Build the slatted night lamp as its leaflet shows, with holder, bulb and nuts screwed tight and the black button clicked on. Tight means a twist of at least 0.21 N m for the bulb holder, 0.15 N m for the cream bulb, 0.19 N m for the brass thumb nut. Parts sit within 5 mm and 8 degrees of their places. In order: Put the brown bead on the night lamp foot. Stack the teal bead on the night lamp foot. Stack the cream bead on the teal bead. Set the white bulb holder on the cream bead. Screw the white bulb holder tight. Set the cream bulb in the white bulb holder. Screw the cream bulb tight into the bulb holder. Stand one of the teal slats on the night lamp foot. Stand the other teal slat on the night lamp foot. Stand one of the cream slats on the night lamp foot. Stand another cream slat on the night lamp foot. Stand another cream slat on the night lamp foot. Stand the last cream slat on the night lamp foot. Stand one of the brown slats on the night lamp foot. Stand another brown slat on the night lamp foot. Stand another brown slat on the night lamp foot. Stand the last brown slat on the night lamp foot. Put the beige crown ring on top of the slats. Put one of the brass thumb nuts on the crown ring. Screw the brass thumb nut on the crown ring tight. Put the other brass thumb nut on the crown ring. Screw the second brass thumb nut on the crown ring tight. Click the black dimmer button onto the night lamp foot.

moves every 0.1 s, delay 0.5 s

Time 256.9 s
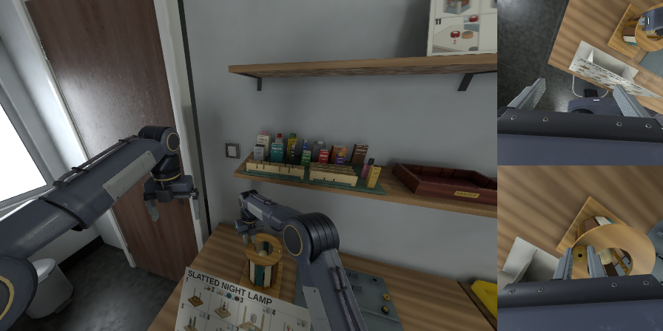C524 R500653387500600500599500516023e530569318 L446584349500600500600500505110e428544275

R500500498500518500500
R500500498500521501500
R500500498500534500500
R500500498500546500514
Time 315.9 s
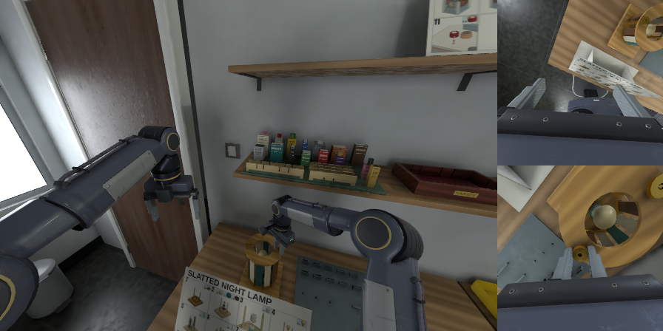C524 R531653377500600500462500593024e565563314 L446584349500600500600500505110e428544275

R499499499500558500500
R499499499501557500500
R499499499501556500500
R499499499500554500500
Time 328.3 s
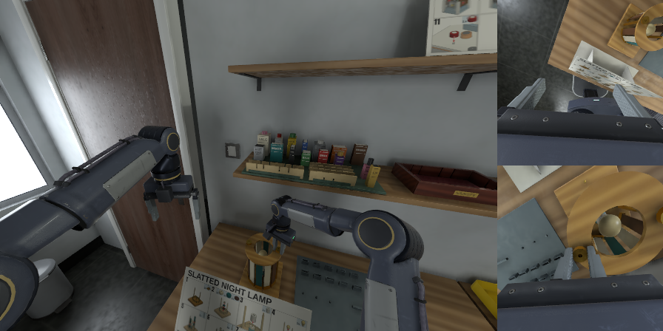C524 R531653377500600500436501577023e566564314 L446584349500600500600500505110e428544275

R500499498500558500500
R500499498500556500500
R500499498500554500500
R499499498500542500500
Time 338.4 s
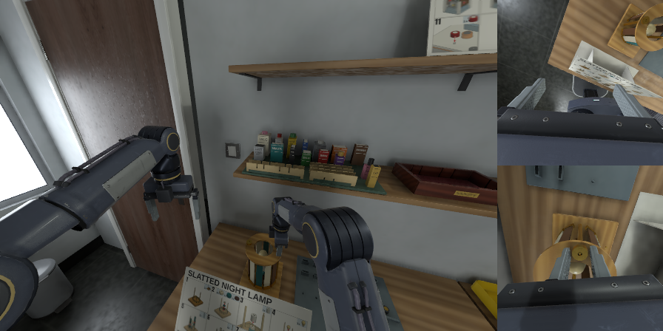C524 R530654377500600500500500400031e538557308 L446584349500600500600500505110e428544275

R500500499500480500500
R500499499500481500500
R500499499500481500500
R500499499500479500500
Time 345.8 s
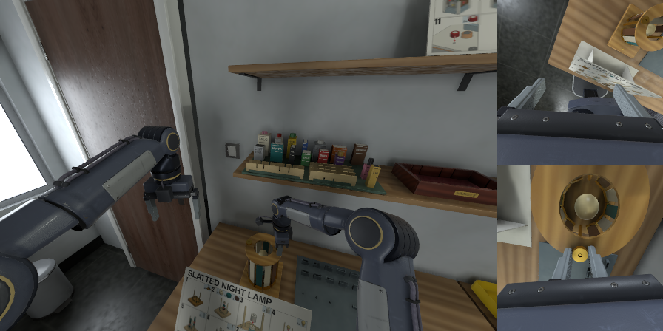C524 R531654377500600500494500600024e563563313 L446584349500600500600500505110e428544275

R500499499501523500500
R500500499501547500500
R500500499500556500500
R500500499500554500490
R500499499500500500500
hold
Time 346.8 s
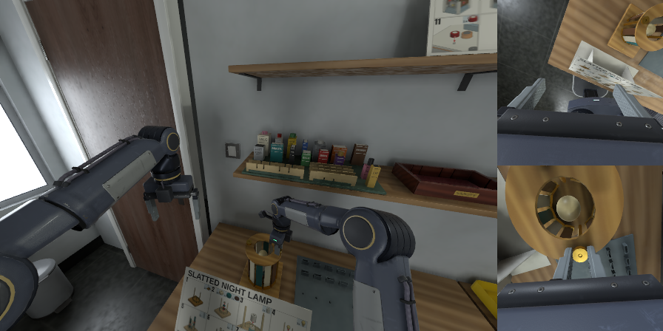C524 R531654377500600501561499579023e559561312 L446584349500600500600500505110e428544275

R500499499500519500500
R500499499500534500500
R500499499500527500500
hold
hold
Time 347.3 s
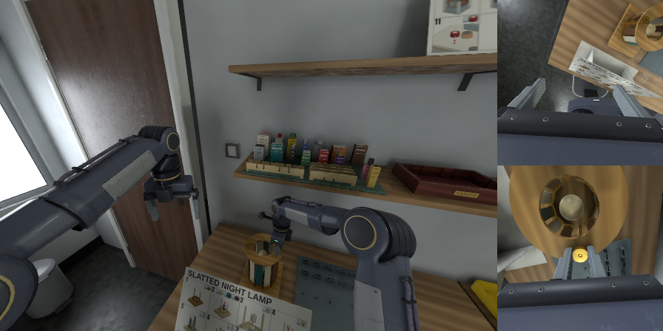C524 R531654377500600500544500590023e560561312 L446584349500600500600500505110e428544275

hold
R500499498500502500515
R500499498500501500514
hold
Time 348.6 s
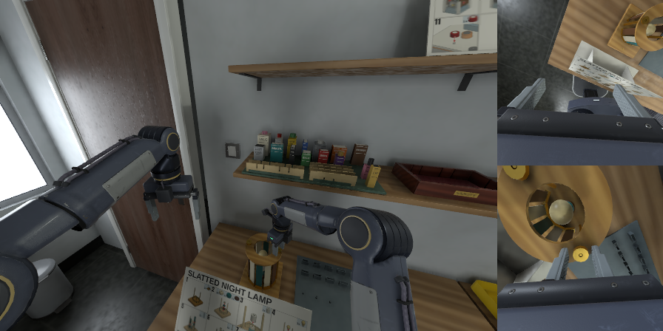C524 R531654377500600500571500570037e558560311 L446584349500600500600500505110e428544275

R548510483504510503500
R548516485504510503500
R549518486504511503500
R549519486504511502500
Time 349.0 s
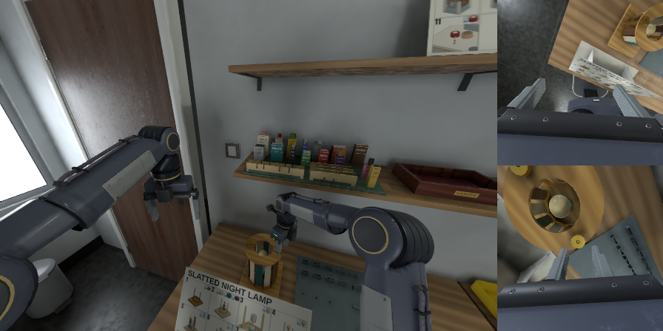C524 R537646374498600503576500565037e564554303 L446584349500600500600500505110e428544275

R548519487505510502500
R548520487505510502500
R548520488505510502500
R548519488505510502500
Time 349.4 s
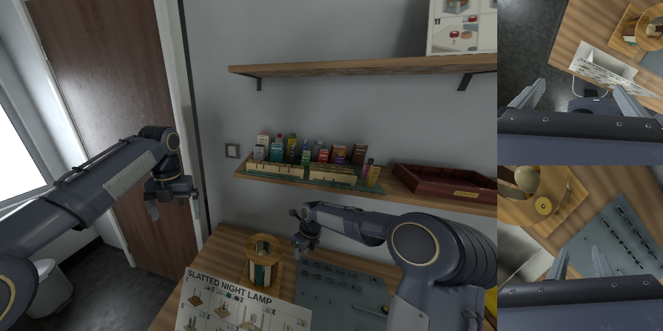C524 R556651367494599509585500553037e573552295 L446584349500600500600500505110e428544275

R548519488505510502500
R548519488504510501500
R548520488502510500500
R548520488501510500500
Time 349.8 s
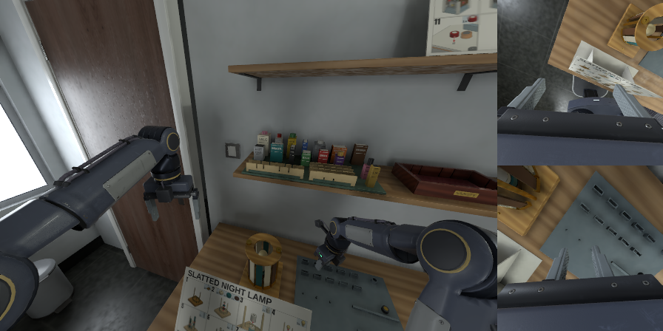C524 R577660362493598517592500539037e580553291 L446584349500600500600500505110e428544275

R549521487501511500500
R549521487500511500500
R547522488500510500500
R545524488500510499500
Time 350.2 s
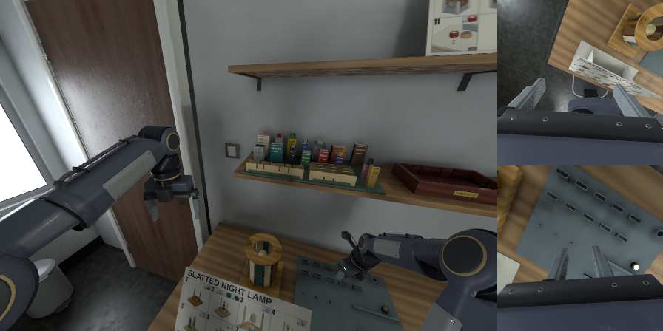C524 R598668357493597524597500526037e588556290 L446584349500600500600500505110e428544275

R543528489500510499500
R537530491500509500500
R527530493501508500500
R514527495501506499500
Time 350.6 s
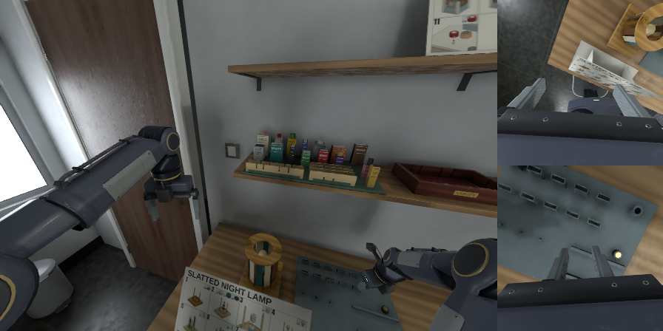C524 R618677353497597525599501510037e597564291 L446584349500600500600500505110e428544275

R505519497500503499500
hold
R500500499
hold
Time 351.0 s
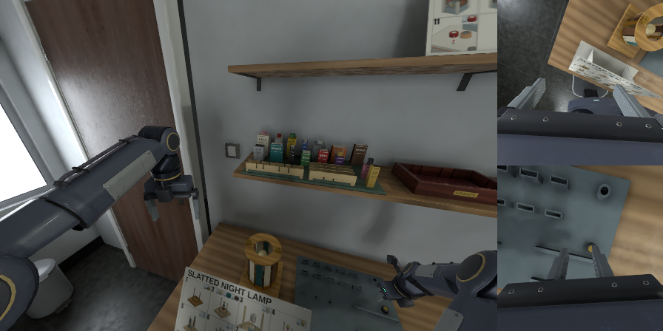C524 R636690349500597525600501496037e606574293 L446584349500600500600500505110e427544275

hold
hold
hold
R498498499
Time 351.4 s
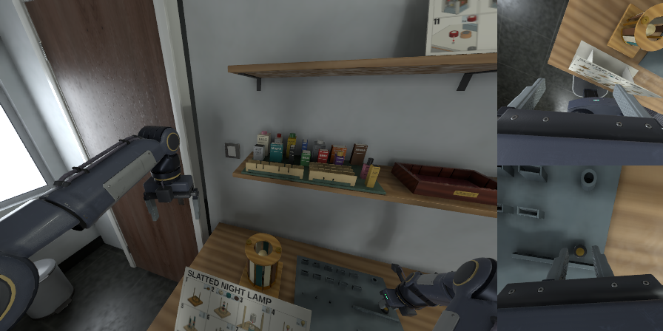C524 R638697348501597525600500492037e608578295 L446584349500600500600500505110e427544275

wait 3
R500510500
R500518500500500500478
R499516499
R499506499
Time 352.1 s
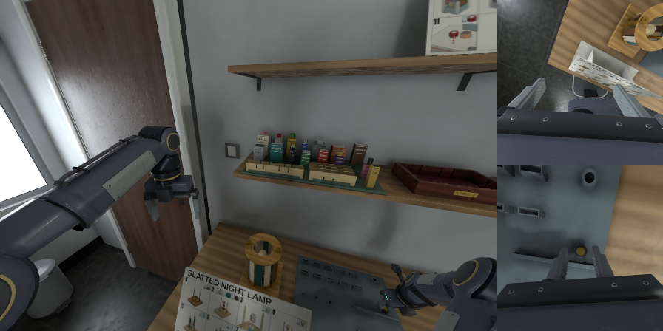C524 R638697348502597525600500492037e608578295 L446584349500600500600500505110e428544275

R499500499
hold
hold
hold
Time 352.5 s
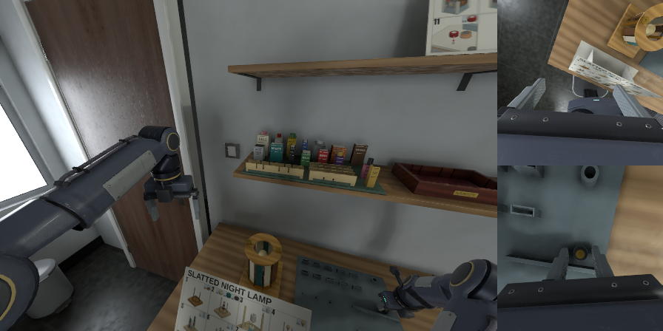C524 R638702348501597525600501492029e609582296 L446584349500600500600500505110e427544275

hold
R497485500500501500500
R494472501500502500500
R482465505500504500500
R470466510500506500500
R461469514500506500500
R455472516500506500500
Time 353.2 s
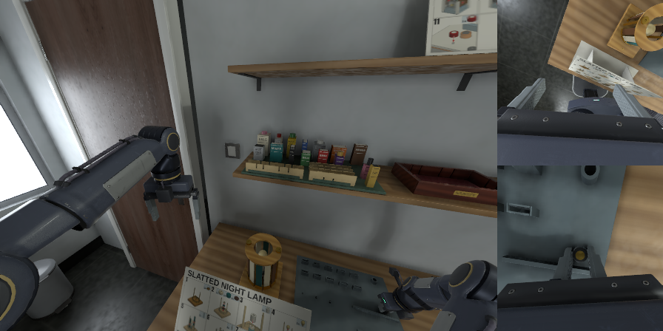C524 R638702348501597525600501492023e609580296 L446584349500600500600500505110e427544275

R452475517500507500500
R452477517500507500500
R451478517500507500500
R451479517500507500500
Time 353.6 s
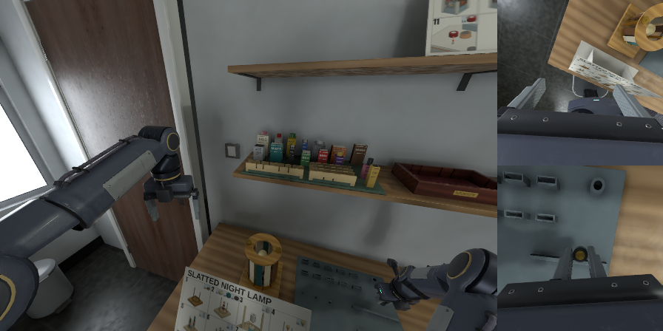C524 R629688351503597525599500486023e598568297 L446584349500600500600500505110e428544275

R451479518500507500500
R452480518500507500500
R452480518500507500500
R452479518500507500500
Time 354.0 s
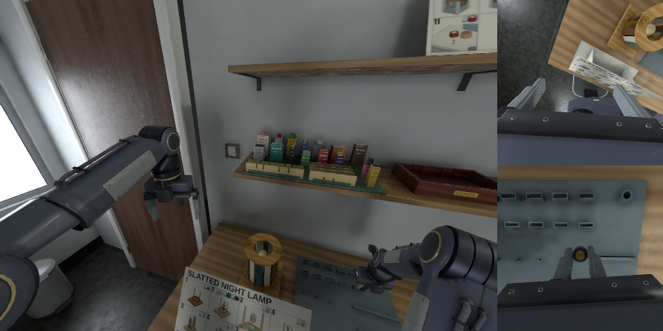C524 R610678358506597525597500476023e582559300 L446584349500600500600500505110e428544275

R453478518500507500500
R451477518500507500500
R452478518500507500500
R452479518500506500500
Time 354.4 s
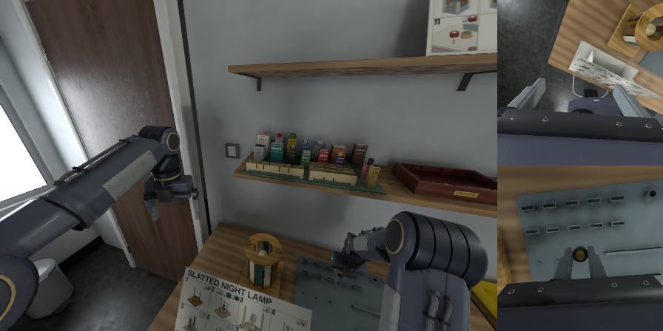C524 R589670366509597524594500466023e566554302 L446584349500600500600500505110e428544275

R452480518500507500500
R452482518500507500500e464506504
R450485519500507500500
R449488519500507500500
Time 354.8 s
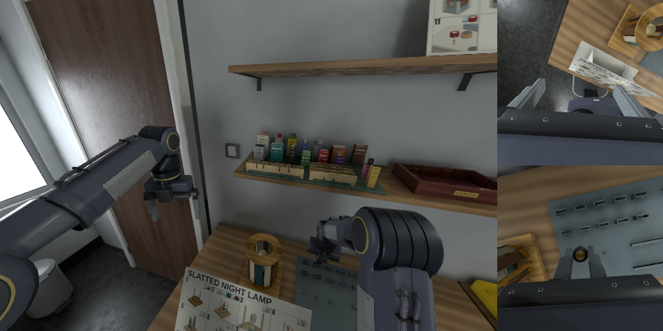C524 R566660375511597523589500455023e551552302 L446584349500600500600500505110e428544275

R449491519501507500500
R449493518501507500500
R449494517500507501500
R449496517500507501500
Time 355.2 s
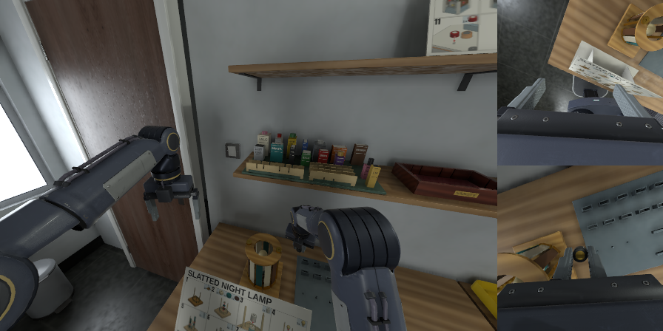C524 R549653382514597522585500447023e536554304 L446584349500600500600500505110e428544275

R448498516500506500500
R449500514501506500500
R449504509501506500500
R451509503500505501500
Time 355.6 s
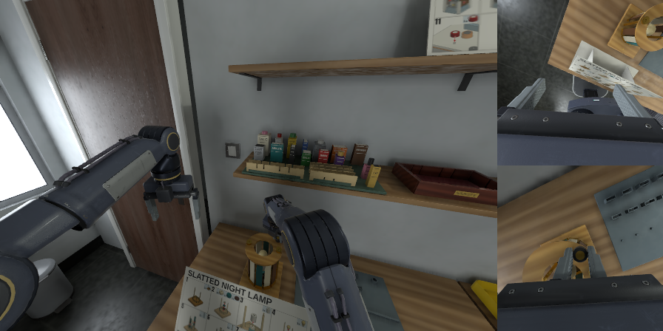C524 R527649391516597520579500438023e523561308 L446584349500600500600500505110e428544275

R459517492500506501500
R469523483501507500500
R479530472501508500500
R487536464500509501500
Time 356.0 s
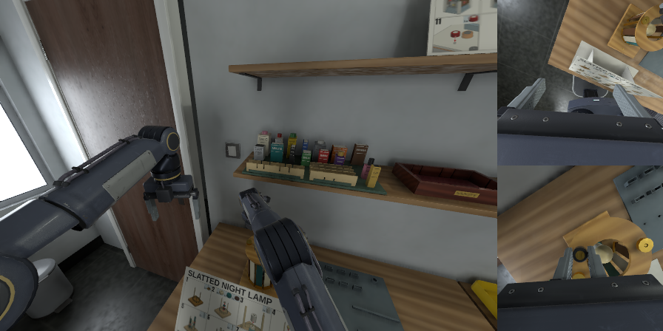C524 R505649397518597519572500431023e511573313 L446584349500600500600500505110e428544275

R496537460500510501500
R502538459500510500500
R507537460500509500500
R512537459499509500500e486500485
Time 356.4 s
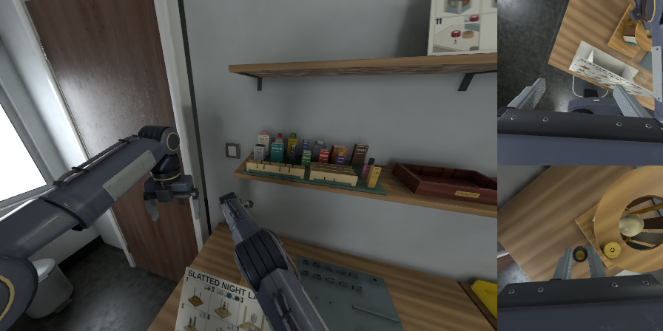C524 R488657393520596517565500424023e502579311 L446584349500600500600500505110e428544275

R520534462499507500500
R527533466500505500500
R533528472
R536521480500499500500
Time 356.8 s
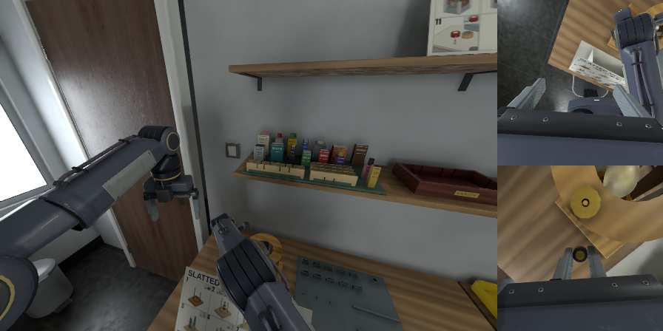C524 R487673377522597514554500416023e495577303 L446584349500600500600500505110e428544275

R531515488500495500500
R522510494500492500500
R512504498500494500500
hold
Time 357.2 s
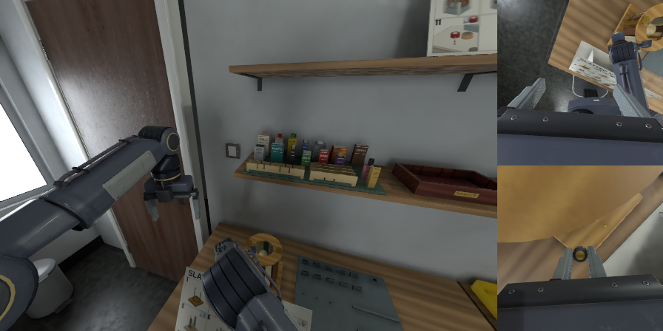C524 R496689362523597512546500411023e493577300 L446584349500600500600500505110e428544275

R501499499
hold
hold
hold
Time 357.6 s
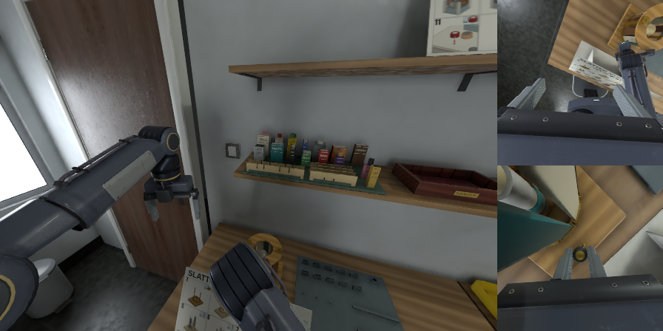C524 R507695358522597514553500415023e497575302 L446584349500600500600500505110e428544275

R502500499
R503500500
R502500500
hold
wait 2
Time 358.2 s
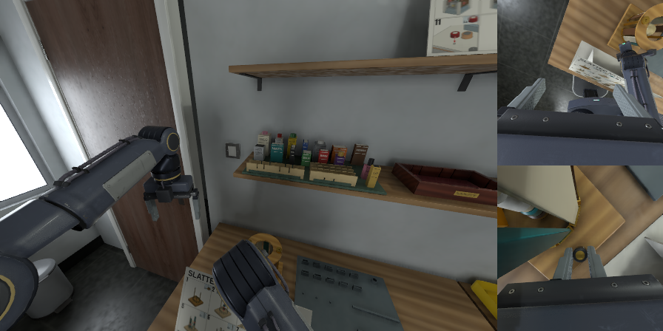C524 R507695358522597514553500415023e497575303 L446584349500600500600500505110e428544275

R502501499
R502502499
R502503499
R501503499
R501503499
R501503499
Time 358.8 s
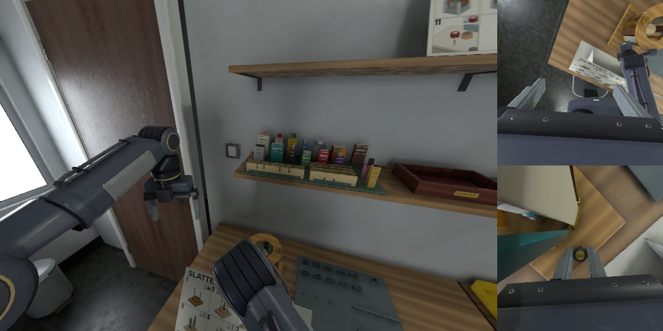C524 R508695358522597514553500415023e497575303 L446584349500600500600500505110e428544275

R500502499
R500502499
hold
hold
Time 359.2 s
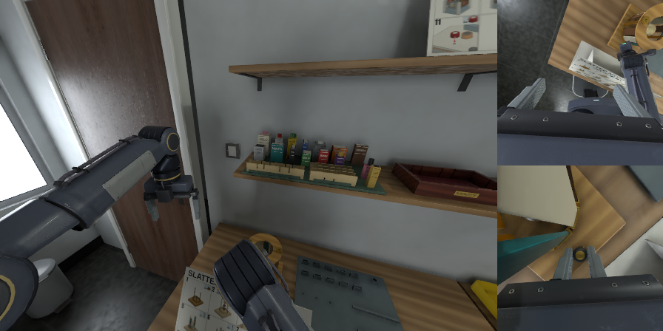C524 R508697358522597514553500415023e497576304 L446584349500600500600500505110e428544275

hold
R501502499
R501504499
hold
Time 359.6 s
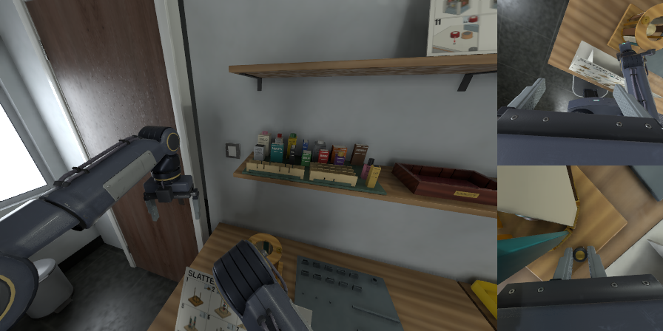C524 R508698358522597514553500415023e496577304 L446584349500600500600500505110e428544275

hold
hold
hold
R501499499
hold
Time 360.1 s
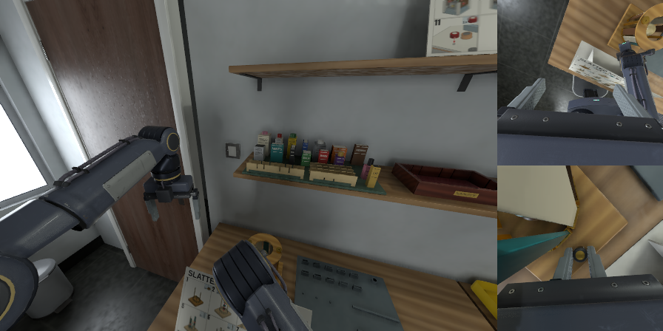C524 R508698358522597514553500415023e496577304 L446584349500600500600500505110e428544275

hold
hold
R501499499500500500515
R501499499500500500513
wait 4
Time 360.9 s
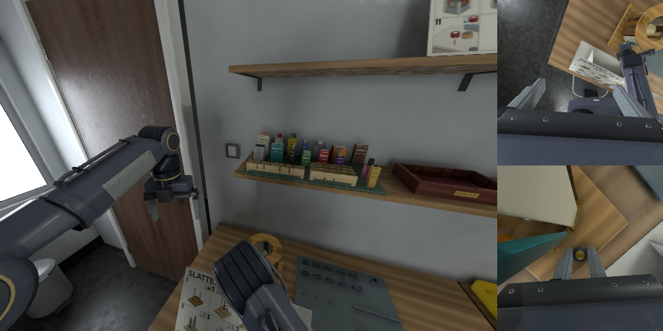C524 R508698358522597514553500415023e497577304 L446584349500600500600500505110e428544275

R499497499500501500500
R497489499500504500500
R490483501500507500500
R478481505500510500500
R466483510500512500500
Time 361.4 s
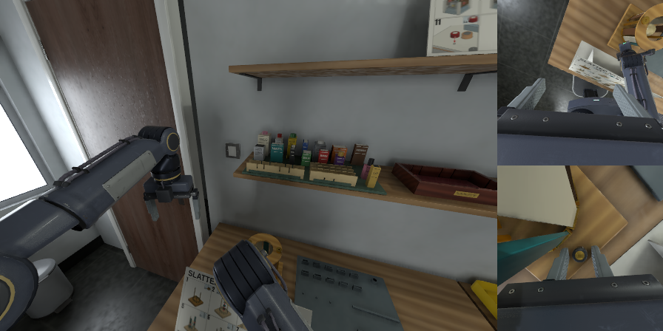C524 R508698358522597514553500415036e497577304 L446584349500600500600500505110e428544275

R460484512500514500500
R458484513500515500500
R460485512500514500500
R463486512500512500500
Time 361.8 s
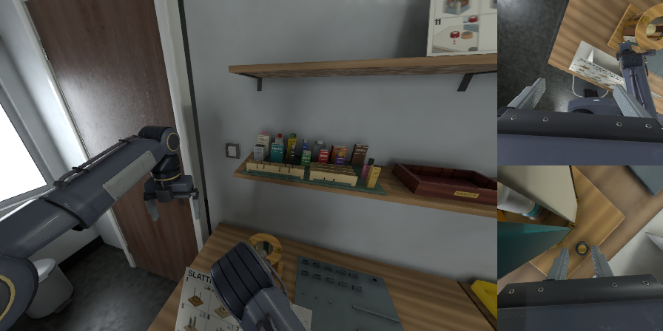C524 R503692359523597511545500411036e494576301 L446584349500600500600500505110e428544275

R469489510500510501500
R475491508501509501500
R481493505501507500500
R487494503500504500500
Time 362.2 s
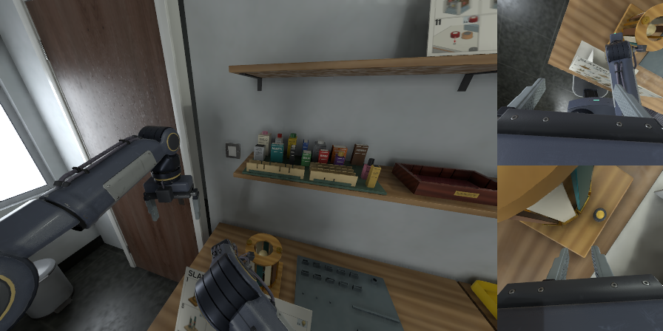C524 R486686364525597506526500403036e488583299 L446584349500600500600500505110e428544275

R494497501
hold
hold
hold
